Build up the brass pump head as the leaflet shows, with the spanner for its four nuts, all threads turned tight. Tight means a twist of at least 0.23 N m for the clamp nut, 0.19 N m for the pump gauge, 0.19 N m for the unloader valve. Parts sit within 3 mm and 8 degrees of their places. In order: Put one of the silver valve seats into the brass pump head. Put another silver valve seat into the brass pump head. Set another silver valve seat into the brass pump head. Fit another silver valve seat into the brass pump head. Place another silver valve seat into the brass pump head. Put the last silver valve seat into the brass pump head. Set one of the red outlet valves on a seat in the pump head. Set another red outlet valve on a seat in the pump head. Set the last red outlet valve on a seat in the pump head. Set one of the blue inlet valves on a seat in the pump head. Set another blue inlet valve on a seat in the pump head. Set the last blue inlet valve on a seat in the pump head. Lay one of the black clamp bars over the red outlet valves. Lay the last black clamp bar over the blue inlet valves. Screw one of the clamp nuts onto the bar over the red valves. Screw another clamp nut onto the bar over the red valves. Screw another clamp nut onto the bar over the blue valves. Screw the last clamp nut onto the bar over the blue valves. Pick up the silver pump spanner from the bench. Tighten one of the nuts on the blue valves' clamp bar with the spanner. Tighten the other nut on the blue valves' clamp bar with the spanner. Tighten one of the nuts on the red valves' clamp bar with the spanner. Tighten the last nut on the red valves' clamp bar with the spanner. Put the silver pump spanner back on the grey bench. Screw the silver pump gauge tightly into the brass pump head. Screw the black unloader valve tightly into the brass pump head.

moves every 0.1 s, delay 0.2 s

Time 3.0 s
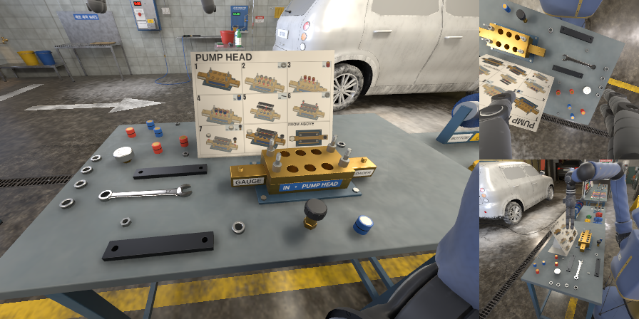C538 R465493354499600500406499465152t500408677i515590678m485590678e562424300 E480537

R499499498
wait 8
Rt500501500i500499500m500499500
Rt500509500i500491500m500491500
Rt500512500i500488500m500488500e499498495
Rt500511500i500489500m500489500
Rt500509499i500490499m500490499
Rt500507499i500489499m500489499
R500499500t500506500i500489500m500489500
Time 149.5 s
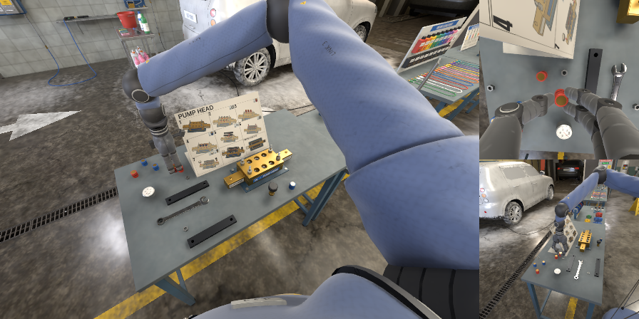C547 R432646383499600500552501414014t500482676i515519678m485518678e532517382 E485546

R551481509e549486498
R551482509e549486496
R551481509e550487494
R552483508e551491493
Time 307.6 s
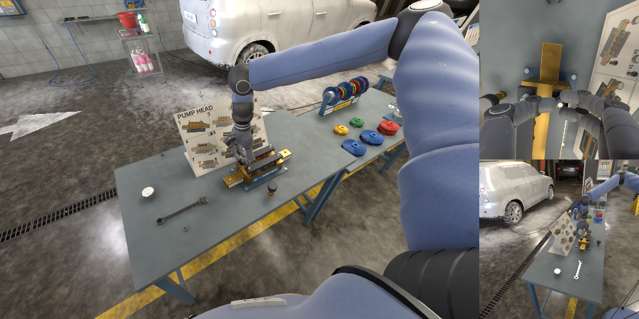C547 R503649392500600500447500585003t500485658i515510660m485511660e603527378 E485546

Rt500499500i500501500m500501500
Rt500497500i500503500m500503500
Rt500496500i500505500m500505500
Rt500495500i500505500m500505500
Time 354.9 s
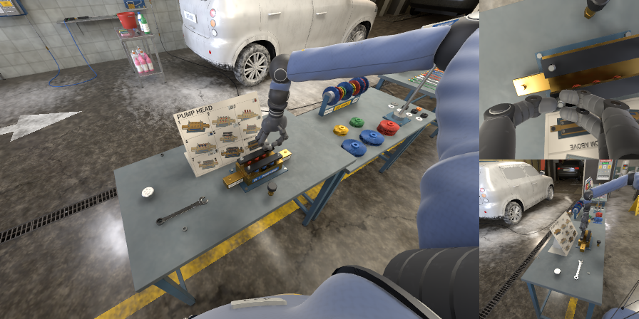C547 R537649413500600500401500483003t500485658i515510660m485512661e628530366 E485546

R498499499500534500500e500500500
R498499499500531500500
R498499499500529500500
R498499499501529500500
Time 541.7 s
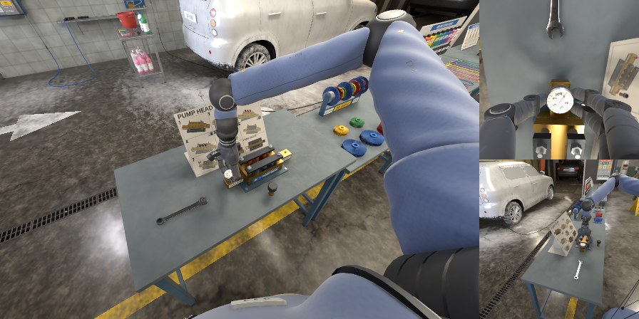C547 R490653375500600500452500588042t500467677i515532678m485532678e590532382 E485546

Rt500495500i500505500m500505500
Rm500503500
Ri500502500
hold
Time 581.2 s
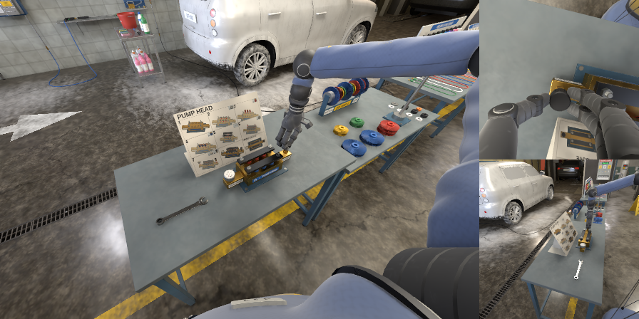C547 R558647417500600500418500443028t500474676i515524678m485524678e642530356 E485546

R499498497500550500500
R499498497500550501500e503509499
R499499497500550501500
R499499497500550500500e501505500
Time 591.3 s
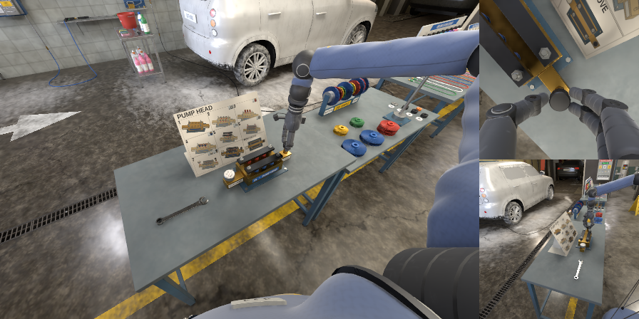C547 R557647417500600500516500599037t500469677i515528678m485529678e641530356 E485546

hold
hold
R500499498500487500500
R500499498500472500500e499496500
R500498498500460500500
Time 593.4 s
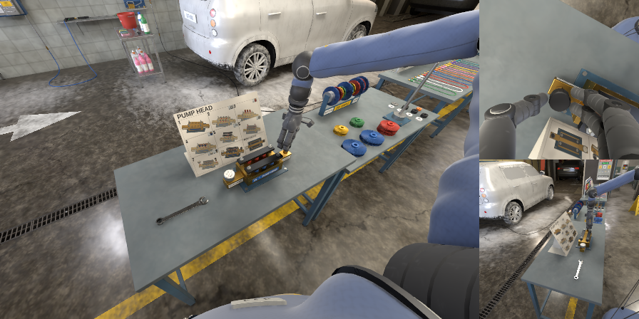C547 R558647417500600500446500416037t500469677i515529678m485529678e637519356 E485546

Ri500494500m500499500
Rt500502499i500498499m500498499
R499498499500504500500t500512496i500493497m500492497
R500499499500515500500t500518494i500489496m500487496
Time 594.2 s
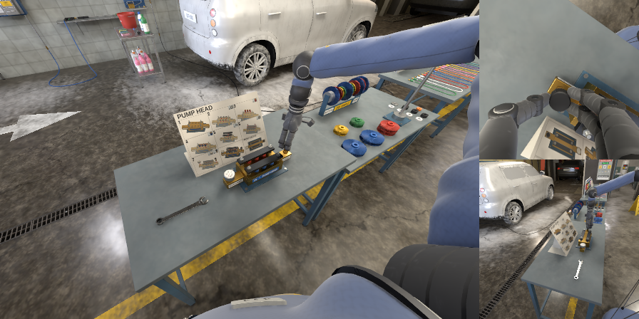C547 R558647417500600500442500419028t500474676i515524678m485524678e639522356 E485546

R499498498500550500500t500522492i500483494m500483494e503508500
R499498497500548500500e501502500
R499498497500546500500
R499498497500547500500e500505501
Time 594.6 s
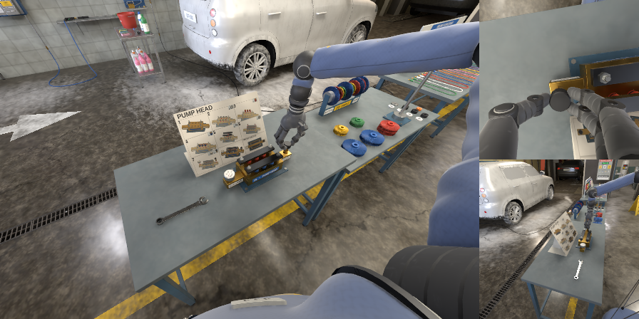C547 R558648417500600500403500475027t500474676i515524678m485524678e640526356 E485546

R499498497500548500500
R498498497500549500500e501507501
R498498498500550500500
R498498498500546500500
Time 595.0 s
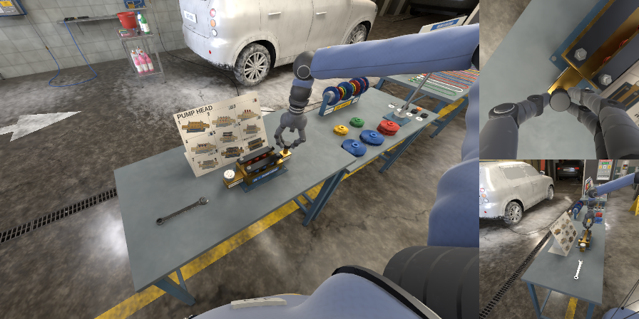C547 R558648417500600500409500542027t500474676i515524678m485524678e641527356 E485546

R498498498500539500500e502507500
R498498498500533500500
R498498498500530500500
R498498498500529500500e500504501
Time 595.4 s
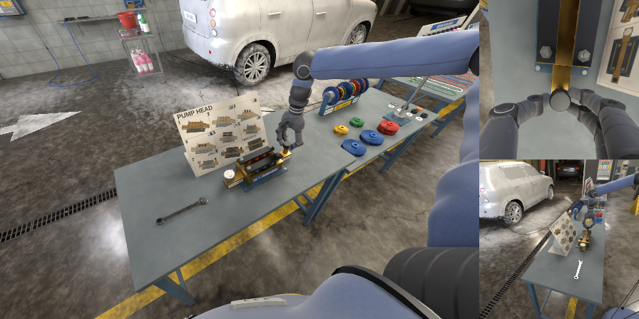C547 R558648417500600500450500587027t500474676i515524678m485524678e641530356 E485546

R498498498500529500500
R498498498500530500500
R498498499500530500500
R499498499500524500500
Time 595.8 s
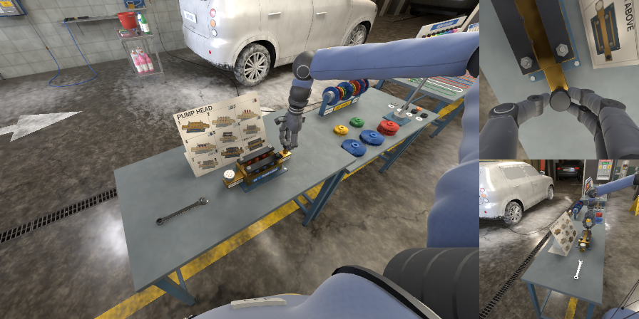C547 R558648417500600500489500599027t500474676i515523678m485524678e641531356 E485546

Rt500520492i500486495m500480493
hold
hold
hold
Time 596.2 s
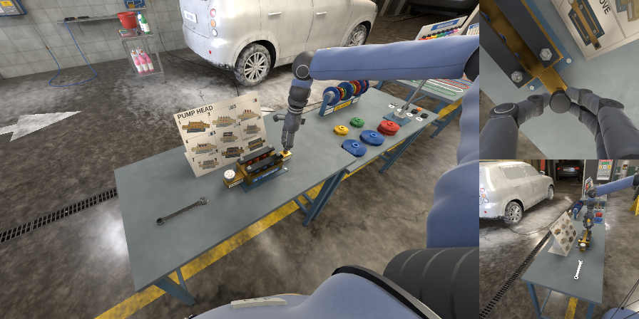C547 R557648417500600500514500599026t500475676i515520677m485526678e642533356 E485546

hold
Rt500511497i500494498m500489497
Rt500501500i500499500m500499500
Rt500498500i500502500m500501500
Rt500497500i500503500m500502500
Rt500497500i500504500m500503500
Rt500495500i500507500m500505500
Rt500496500i500508500m500503500
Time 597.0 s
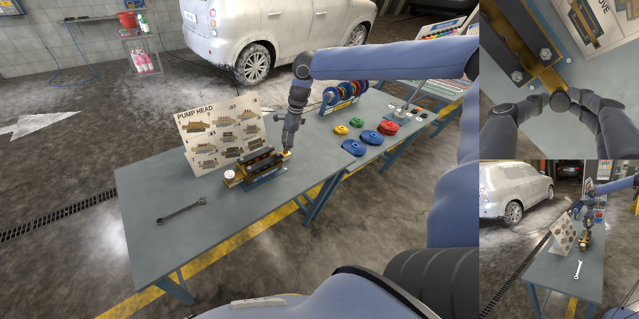C547 R557648417500600500515500599031t500472677i515523678m485528679e642533356 E485546

Ri500507500
Ri500503500
hold
Ri500499500
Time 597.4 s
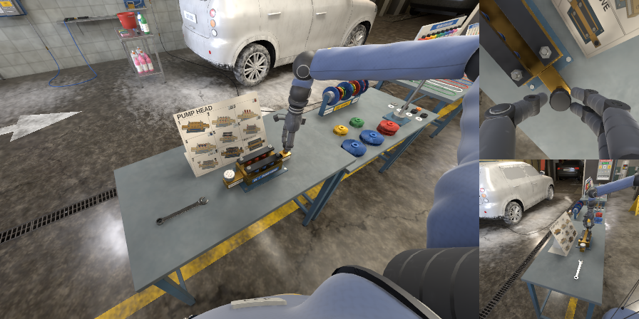C547 R557648417500600500516500599041t500468677i515531678m485532679e642533356 E485546

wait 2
R499492499e499497500
R499485498e500491498
R499476498e498479497
R498471496500498499500t500496500i500504500m500504499e498475496
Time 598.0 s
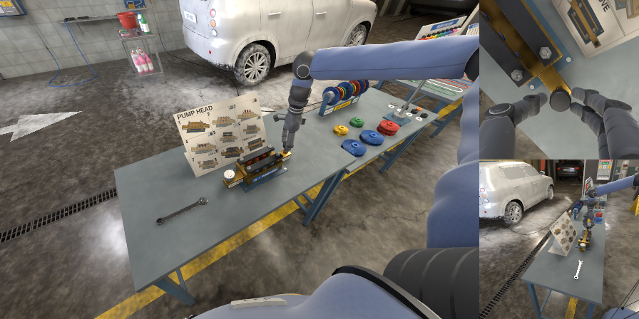C547 R557647417500600500516500599042t500467677i515531678m485532679e642532356 E485546

R492466492500493499500t500495500e497478497
R487466486500487500500i500504500e498485497
R480466479500479500500m500502500e496484498
R475467474500474500500e493480499
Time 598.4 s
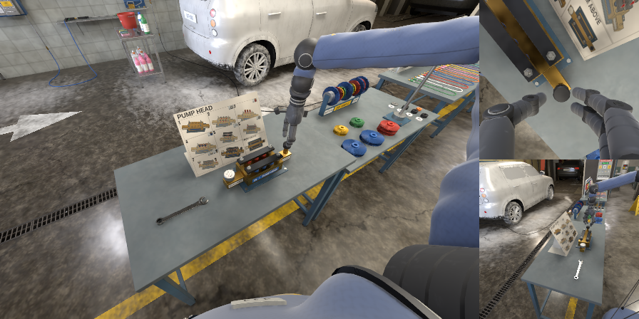C547 R556636415500600500511500599047t500465677i515534678m485534678e641523354 E485546

R472470472499472499500e488471500
R474473473499473499500e488470499
R478478477499477500500e490479499
R483483481499482500500e494489500
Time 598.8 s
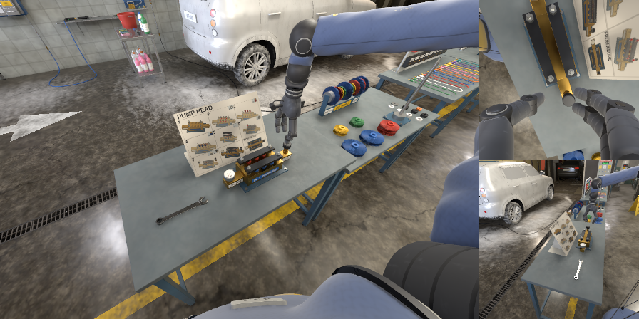C547 R547623406500600501478499597051t500463677i515536678m485535678e638513353 E485546

R488488487499487500500e496489499
R492491491500491500500e495489499
R496494495e498493498
hold
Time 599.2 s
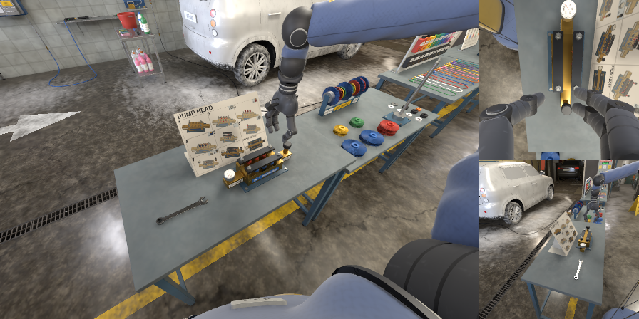C547 R540616398500600500452500587051t500463677i515536678m485536678e635505353 E485546

R499499498
hold
hold
hold
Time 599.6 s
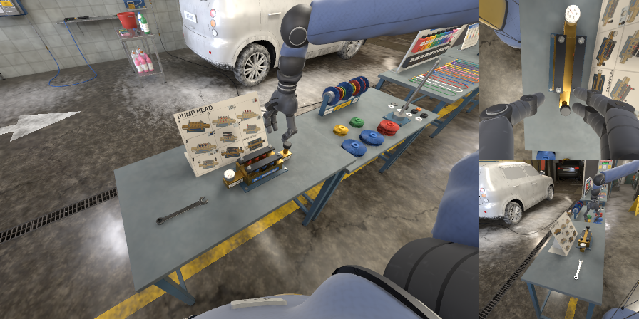C547 R539615397500600501448500586051t500463677i515536678m485536678e634503353 E485546

hold
hold
hold
hold
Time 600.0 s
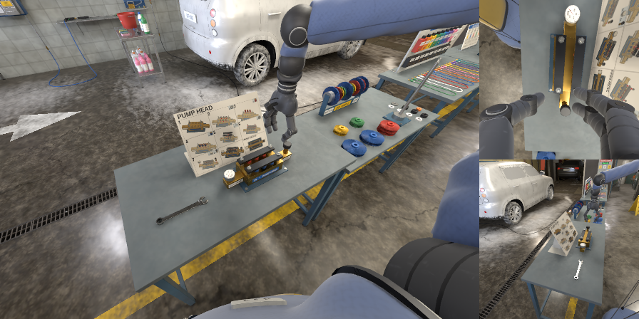C547 R539615397500600501449500586051t500463677i515536678m485536678e634503353 E485546

hold
hold
hold
hold
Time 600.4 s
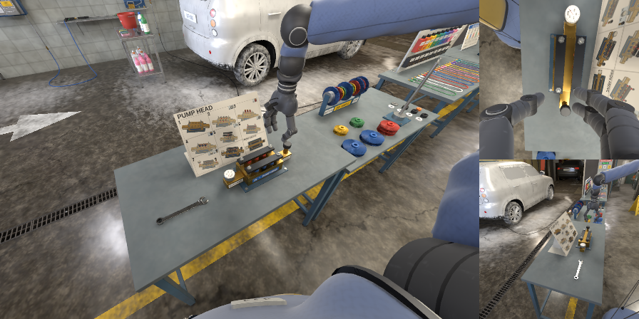C547 R539615397500600501449500586051t500463677i515536678m485536678e634503353 E485546

done
